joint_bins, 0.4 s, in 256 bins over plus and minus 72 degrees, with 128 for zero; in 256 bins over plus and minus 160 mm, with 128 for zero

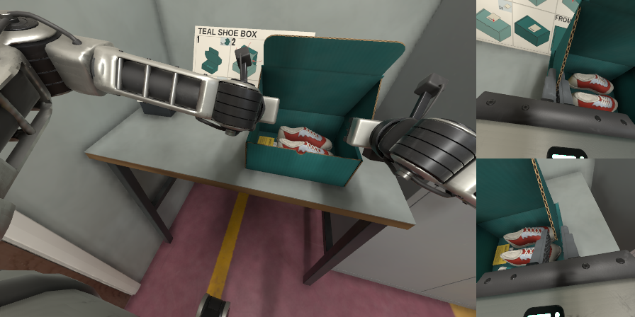R joints 58 43 -60 126 -163 84 65, 526 -144 969, 88 3 -47, 4 -100 0, 20. L joints 100 35 -103 121 -148 82 97, 527 101 979, 87 3 -49, 3 -100 -1, 2. Torso joints 339. Base. Head 17 45. Camera 117 23 1215, 68 21 -71, 29 -96 0

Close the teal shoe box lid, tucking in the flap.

137 147 123 137 142 118 129 47 128 128 128 128 128 128 128 0 127 128 128 128 128 128
